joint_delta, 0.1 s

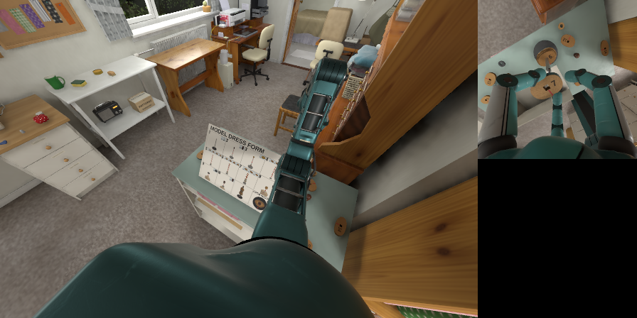R joints -8 61 86 7 -110 156, 632 61 1117, 5 -19 -98, -85 -53 6, 40, tips 0 -31 153, 20 12 151, -28 16 152. Torso joints 644. Base. Head 32 52. Camera 94 40 1532, 52 32 -79, 53 -85 0

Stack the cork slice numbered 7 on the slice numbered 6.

R511502484507514492485t500505499i500500500m506497499 E499500
